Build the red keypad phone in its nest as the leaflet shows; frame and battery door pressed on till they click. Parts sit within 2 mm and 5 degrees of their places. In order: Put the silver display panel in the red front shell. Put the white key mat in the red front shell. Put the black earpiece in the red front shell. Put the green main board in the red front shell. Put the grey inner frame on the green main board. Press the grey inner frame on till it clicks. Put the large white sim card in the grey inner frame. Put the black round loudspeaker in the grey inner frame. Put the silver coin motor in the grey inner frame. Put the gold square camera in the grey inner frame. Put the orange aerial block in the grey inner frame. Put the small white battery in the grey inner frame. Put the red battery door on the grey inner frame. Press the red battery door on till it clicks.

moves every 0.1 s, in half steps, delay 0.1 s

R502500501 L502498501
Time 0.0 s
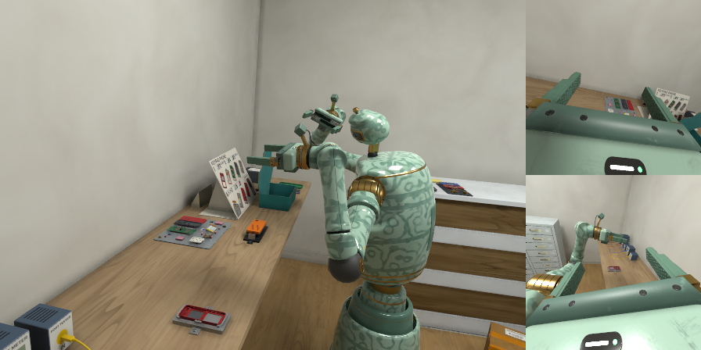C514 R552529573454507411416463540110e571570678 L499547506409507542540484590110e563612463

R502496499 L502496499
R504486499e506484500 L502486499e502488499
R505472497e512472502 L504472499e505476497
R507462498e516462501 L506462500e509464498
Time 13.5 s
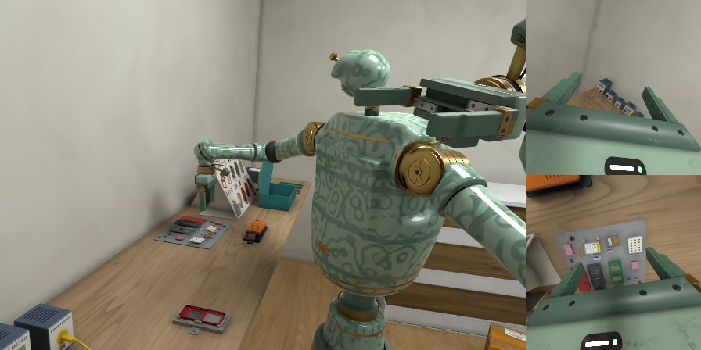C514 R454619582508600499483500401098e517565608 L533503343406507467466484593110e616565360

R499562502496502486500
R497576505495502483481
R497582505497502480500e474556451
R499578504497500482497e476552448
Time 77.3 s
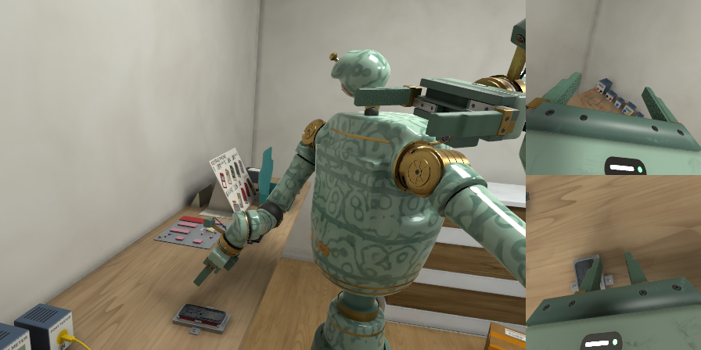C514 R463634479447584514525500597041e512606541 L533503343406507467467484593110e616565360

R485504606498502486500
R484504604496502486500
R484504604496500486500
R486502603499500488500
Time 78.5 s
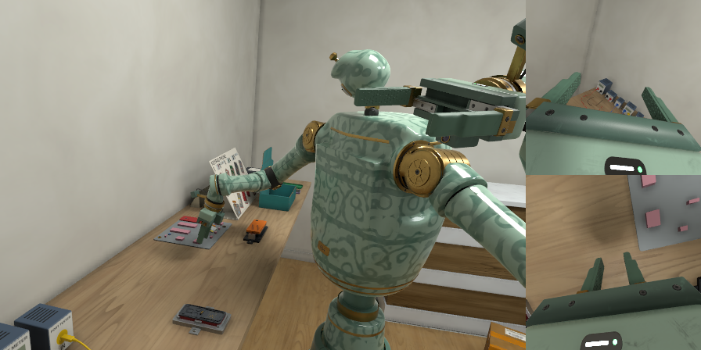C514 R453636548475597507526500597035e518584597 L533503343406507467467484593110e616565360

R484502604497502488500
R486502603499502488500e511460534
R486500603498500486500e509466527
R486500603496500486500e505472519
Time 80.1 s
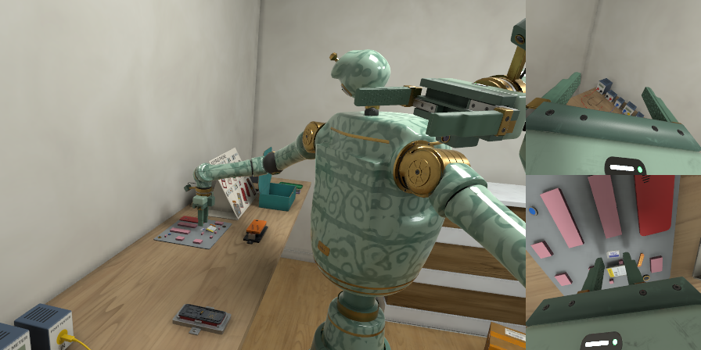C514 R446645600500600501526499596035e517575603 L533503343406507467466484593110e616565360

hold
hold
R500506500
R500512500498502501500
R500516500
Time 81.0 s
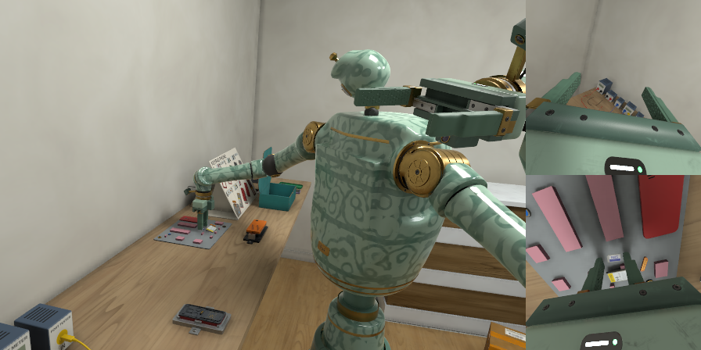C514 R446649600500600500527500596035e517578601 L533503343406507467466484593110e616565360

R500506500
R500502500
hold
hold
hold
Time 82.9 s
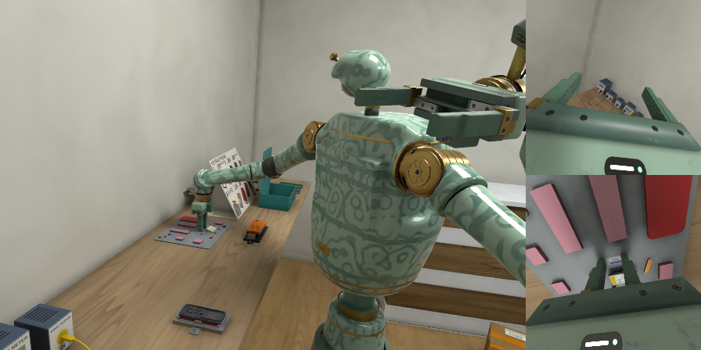C514 R445651597500600500527500596028e516579600 L533503343406507467466484593110e616565360

R495502472
R491502467
R491502465
R490502463
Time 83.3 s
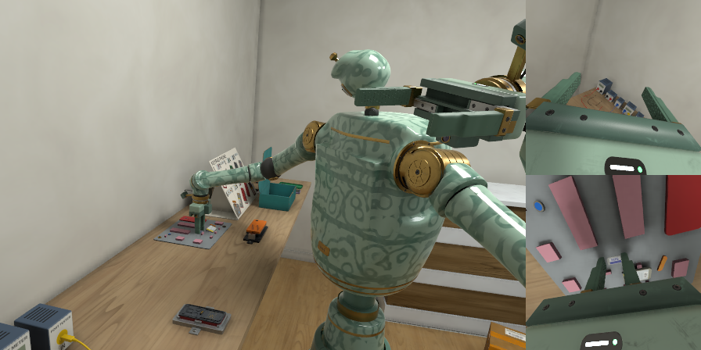C514 R443651591500600500527500596028e514581597 L533503343406507467466484593110e616565360

R490502461
R490502461
R490502461
R489502459
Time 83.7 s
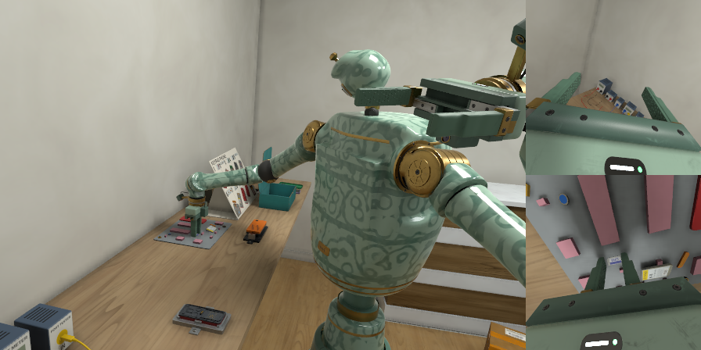C514 R441651583500600500527500596028e511583594 L533503343406507467466484593110e616565360

R491502459
R490502461
R490502461
R490502463
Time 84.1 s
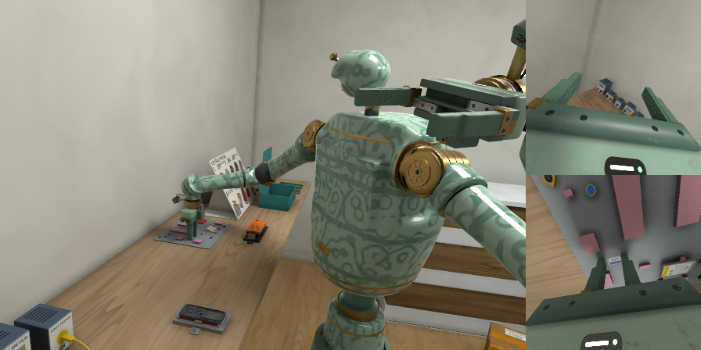C514 R439651574500600500527500596028e508585589 L533503343406507467466484593110e616565360

R491502465
R491502467
R492502471
R493502473
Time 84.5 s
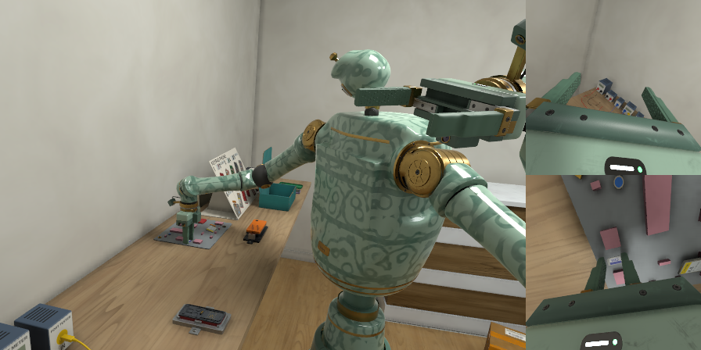C514 R437651567500600500527500596028e506586585 L533503343406507467466484593110e616565360

R494502477
R495502481
R499502488
hold
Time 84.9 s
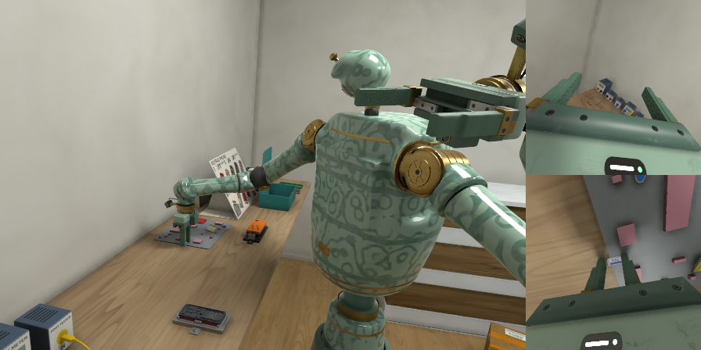C514 R435651562500600500527500596028e504587583 L533503343406507467466484593110e616565360

hold
hold
R501484504500504500500
R502470508501510502500
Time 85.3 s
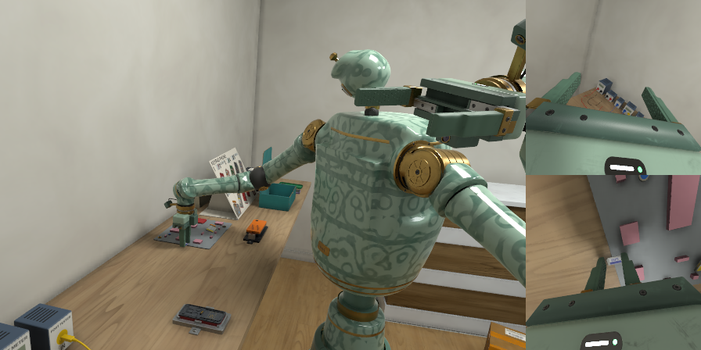C514 R436650562500600500528500596028e504586583 L533503343406507467466484593110e616565360

R500474506503520505500
R499490502506530507500
R498496501506534507500
R498498499504534507500
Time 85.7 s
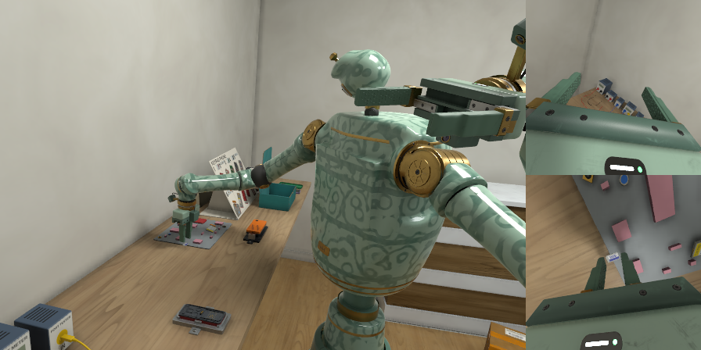C514 R435646563496600504547498588028e505586585 L533503343406507467466484593110e616565360

R498498499506536507500
R499498498506536507500
R500496500506536507500
R500496500506536507500
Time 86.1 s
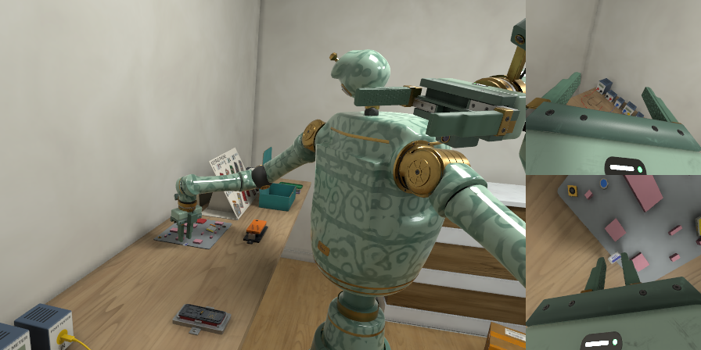C514 R435646562492599510570498572028e506586585 L533503343406507467466484593110e616565360

R499498498508534506500
R499498498508534506500
R500496500507536504500
R500496500507536504500
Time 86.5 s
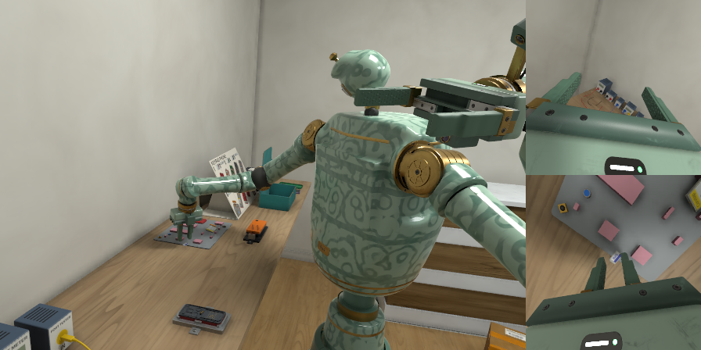C514 R435645562491598518586498550028e505587583 L533503343406507467466484593110e616565360

R500498500509536504500
R502498499509536502497
R502496499509534502500e491510475
R502496501509534502500
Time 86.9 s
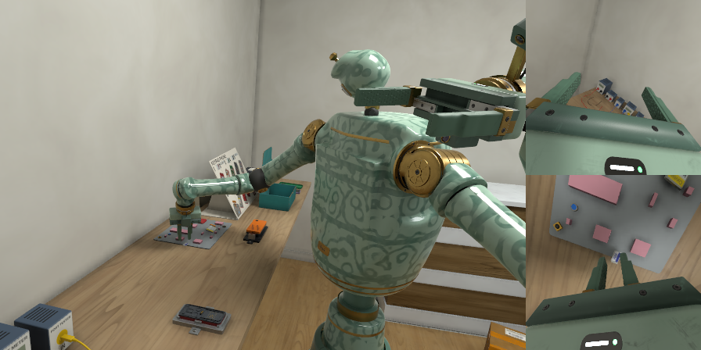C514 R435645562495596526597498525025e503589578 L533503343406507467466484593110e616565360

R502498499511536501500
R502496499511536501500
R502496499511534501500
R502496499509534502500
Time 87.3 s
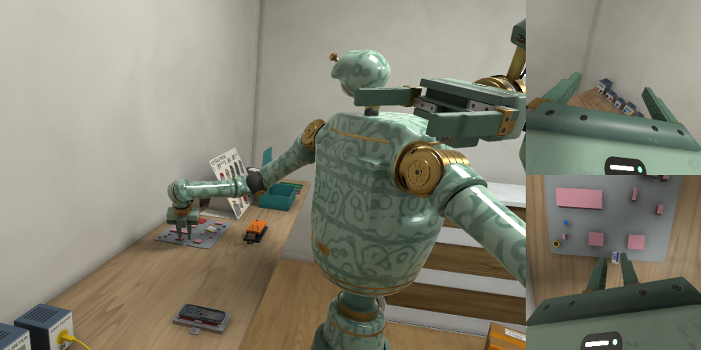C514 R435644562502594534600498498025e500590573 L533503343406507467466484593110e616565360

R504498499508534500500
R503498497508532500500
R502504499506524500500
R502510499504514501500
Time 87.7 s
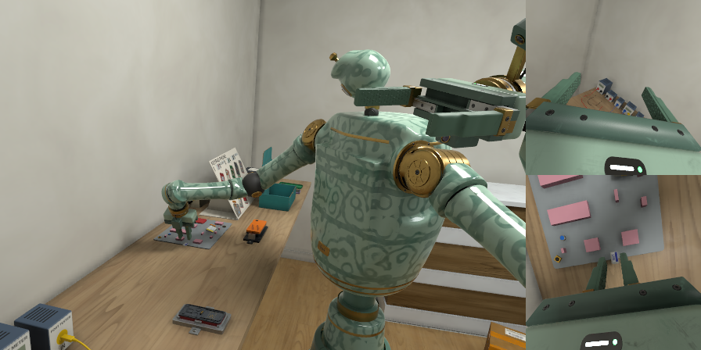C514 R436644562510592538597500475025e497590567 L533503343406507467466484593110e616565360

R502510501
hold
R500500500500500500500
hold
hold
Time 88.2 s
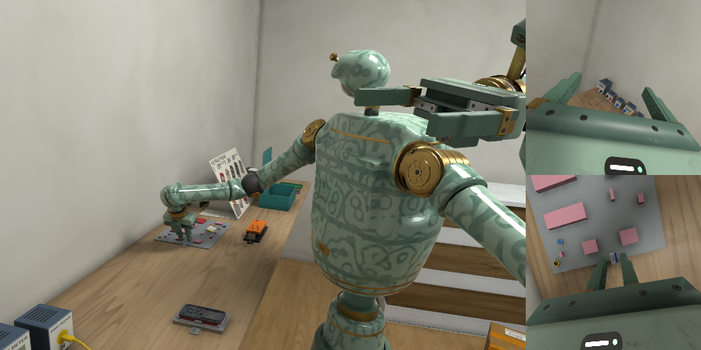C514 R436645562511591539596500473025e497590566 L533503343406507467466484593110e616565360

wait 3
R501510502
R501520504
R501520502
R501518502
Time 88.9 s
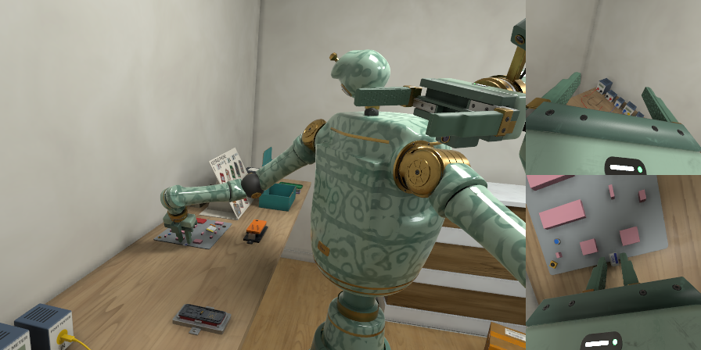C514 R436649562511592539596500473025e497590566 L533503343406507467466484593110e616565360

R500510500
hold
hold
R500500500500500500488
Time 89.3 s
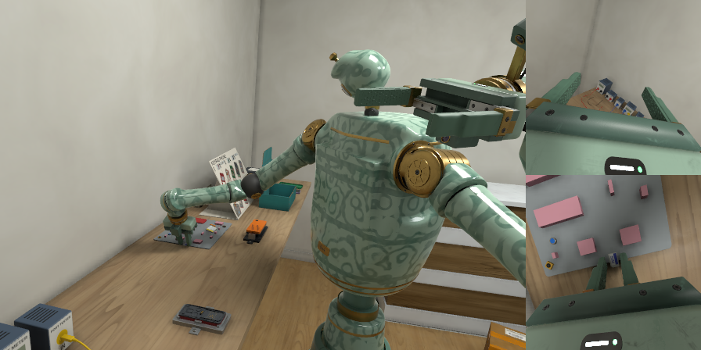C514 R436650562511591539596500473025e497590566 L533503343406507467466484593110e616565360

hold
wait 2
R501498502
hold
hold
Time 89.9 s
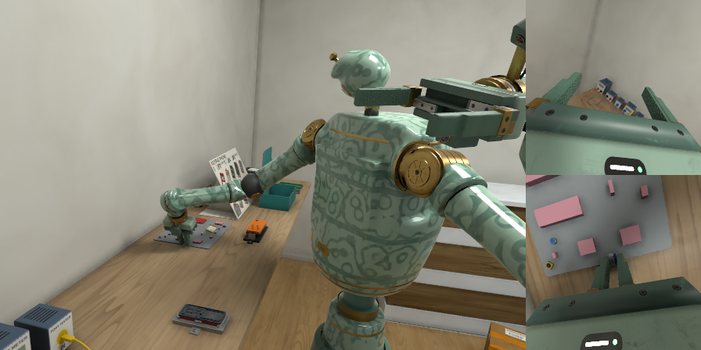C514 R436650562511591539596500473015e497590566 L533503343406507467466484593110e616565360

hold
R500478500500498500500
R500454500500492500500
R500448500500480500500
R501452496500470500500
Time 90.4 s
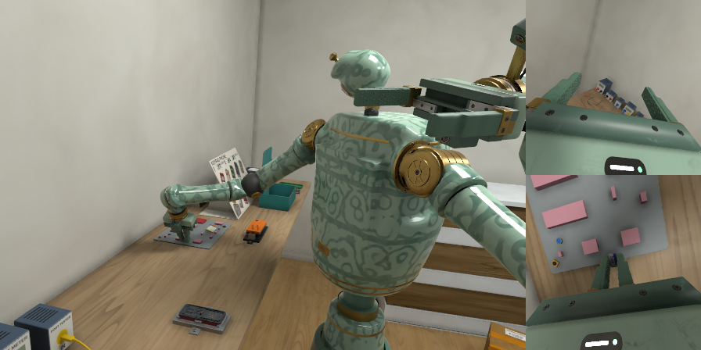C514 R436644562509592539597500477015e498590569 L533503343406507467466484593110e616565360

R504464484500466500500
R507480473500464500500
R513492463502464499500
R515496455500464500500
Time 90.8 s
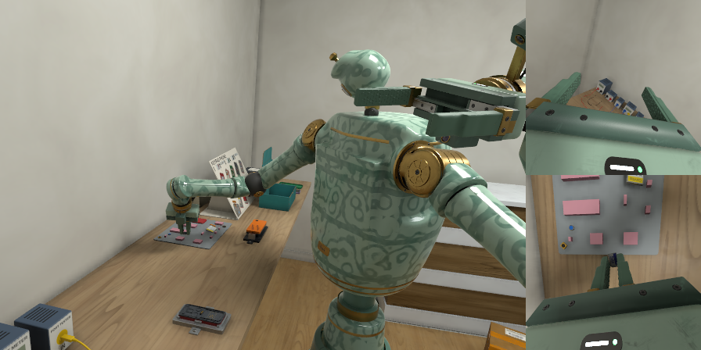C514 R437637558498591540600500504015e500591572 L533503343406507467466484593110e616565360

R514500453500462500500
R514500453500464500500
R516500452499464498500
R516500452500462500500
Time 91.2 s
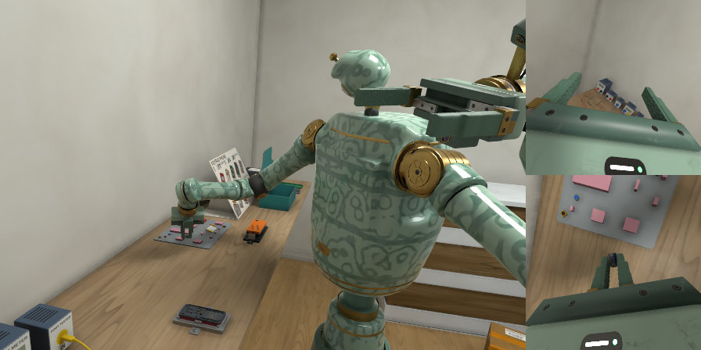C514 R440637547487591539595500532015e503592572 L533503343406507467466484593110e616565360

R514500453500464500500
R514500453500464500500
R514500453498464501500
R516500452498462501500
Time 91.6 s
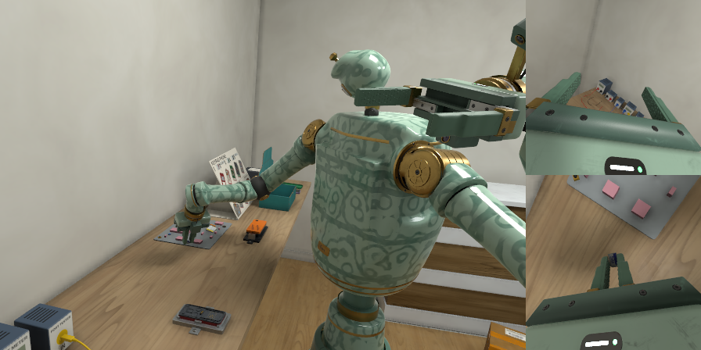C514 R443637536477591534582500557015e504594572 L533503343406507467466484593110e616565360

R516498452500462500500
R516498450500464500500
R516500450499464498500
R516500450500464500500
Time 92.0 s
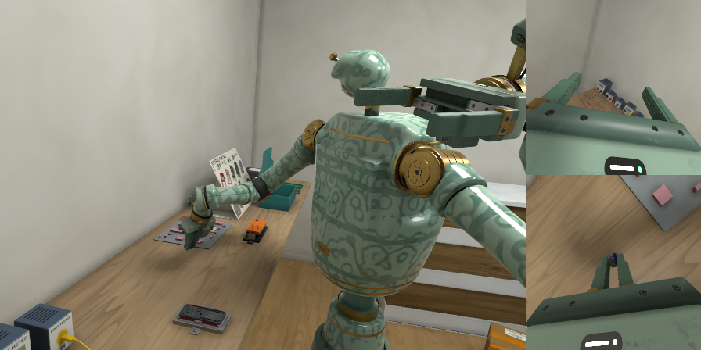C514 R446637525468591526563500578015e504594571 L533503343406507467466484593110e616565360

R518498450498464501500
R518498452498462501500
R518500452500462500500
R518500450500464500500
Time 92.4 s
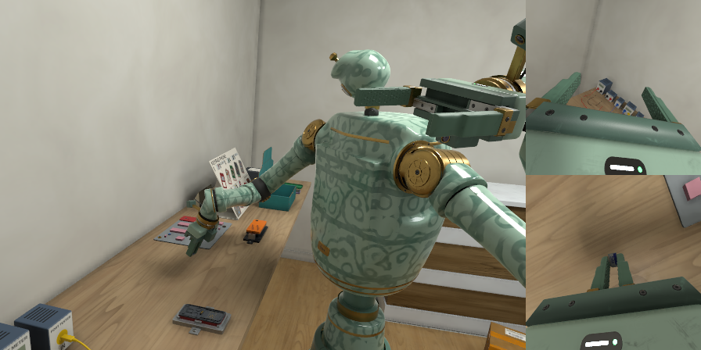C514 R450637515462591516538500593015e504595569 L533503343406507467466484593110e616565360

R517500448500464500500
R518500450500462500500
R518498452500462500500
R518498452498464501500
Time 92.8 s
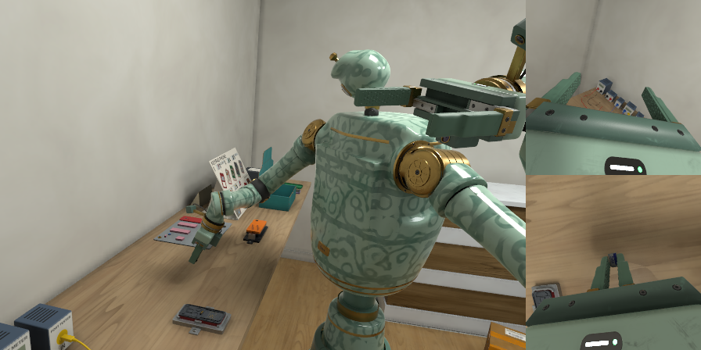C514 R454637503460591505510499599015e502595567 L533503343406507467466484593110e616565360

R518500450498464501500
R520500449499464498500
R520498449500464500500
R520498451500462500500e498504484
